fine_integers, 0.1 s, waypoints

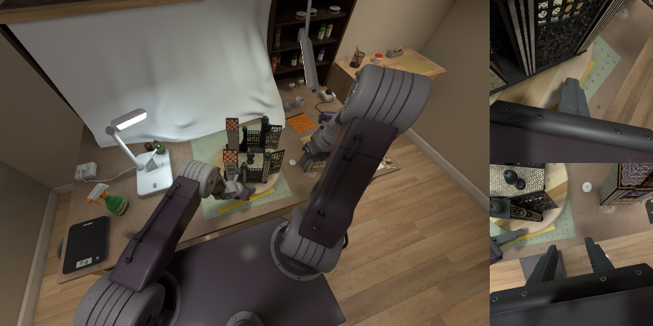R 350 -406 318, 21 1 -98, 0 -100 -1, 48. L 411 -204 76, 18 -61 -77, -87 -46 16, 0. Camera 10 -26 957, 53 -18 -83, -32 -95 0
34978,-40624,31808,-31173,8,-3362,4824,41148,-20375,7579,22435,-12684,6763,0

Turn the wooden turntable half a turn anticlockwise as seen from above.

34874,-40597,31849,-31180,12,-3374,4824,43642,-12358,9158,23052,-12148,5995,0
